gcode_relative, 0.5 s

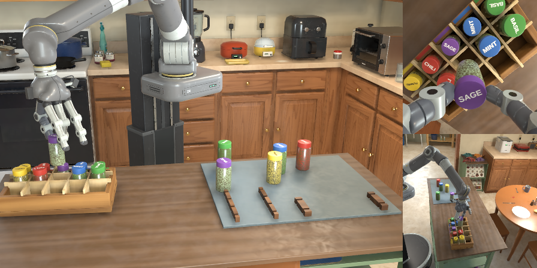R 232 -602 210, 4 0 -100, 99 13 4, 33, tips 0 -29 176, 30 95 177, 0 27 178, -30 97 176. Base. Camera 1414 -1100 660, -69 63 -35, 67 74 0

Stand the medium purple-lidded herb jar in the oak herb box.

G91 G1 X-1.5 Y0.2 Z-45.2 A-0.1 B-0.2 C0.0 S18.1
